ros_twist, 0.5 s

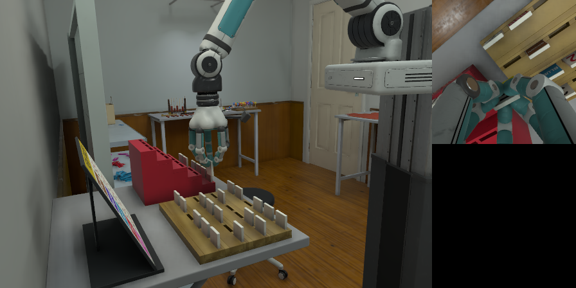R 567 131 94, 0 2 -100, 93 37 1, 13, tips 0 -13 145, 12 -6 145, 8 13 146, -8 13 146, -12 -6 145. Camera 596 968 324, -5 -98 -22, -100 6 -3

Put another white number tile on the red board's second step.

twist: {linear: {x: 0.093, y: -0.173, z: 0.013}, angular: {x: 0.14, y: 0.03, z: 0.00}}
gripper: {position: 0.000}
thumb: {thumb_x: 0.000, thumb_y: 0.000, thumb_z: 0.000}
index: {index_x: 0.000, index_y: 0.000, index_z: 0.000}
middle: {middle_x: 0.000, middle_y: 0.000, middle_z: 0.000}
ring: {ring_x: 0.000, ring_y: 0.000, ring_z: 0.000}
little: {little_x: 0.000, little_y: 0.000, little_z: 0.000}
